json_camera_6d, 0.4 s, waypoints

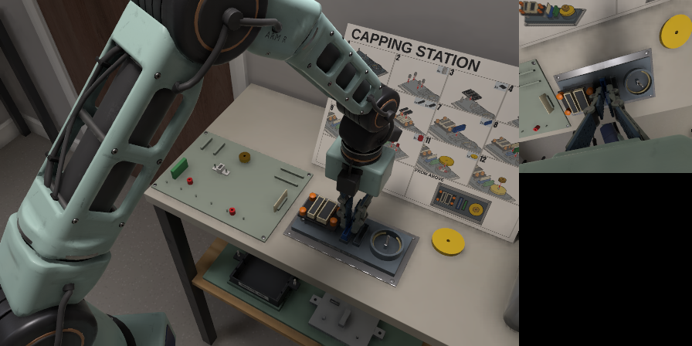R 171 87 891, 6 67 74, 84 36 -39, 8. Base. Camera 775, -6 -67 -74
{"arm": {"position": [0.171, 0.087, 0.891], "rotation": [0.532, -0.650, 0.542, 0.844, 0.362, -0.395], "gripper": 0.008}, "base": [0.000, 0.000, 0.000]}

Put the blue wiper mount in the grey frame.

{"arm": {"position": [0.171, 0.088, 0.893], "rotation": [0.528, -0.652, 0.543, 0.847, 0.359, -0.393], "gripper": 0.000}, "base": [0.000, 0.000, 0.000]}
